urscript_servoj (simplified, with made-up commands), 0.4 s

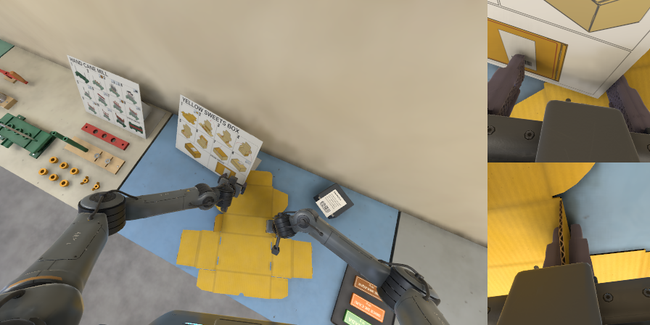R joints 15 31 -63 91 -52 -53 111, 271 -123 21, 0 6 -100, 1 -100 -6, 6. L joints 39 27 -95 81 -6 -48 81, 464 75 48, 53 -10 -84, -32 -94 -8, 94. Torso joints 717. Base. Camera 216 6 944, 36 4 -93, 10 -99 0
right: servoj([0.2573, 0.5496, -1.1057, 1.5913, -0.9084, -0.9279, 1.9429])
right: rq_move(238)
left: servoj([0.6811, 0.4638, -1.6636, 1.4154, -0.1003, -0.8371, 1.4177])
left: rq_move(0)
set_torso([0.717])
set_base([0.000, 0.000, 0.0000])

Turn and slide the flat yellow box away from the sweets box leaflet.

right: servoj([0.2562, 0.5538, -1.1108, 1.5965, -0.8927, -0.9344, 1.9393])
right: rq_move(197)
left: servoj([0.6757, 0.4608, -1.6782, 1.4045, -0.0796, -0.8258, 1.4063])
set_base([0.000, 0.000, -0.0001])
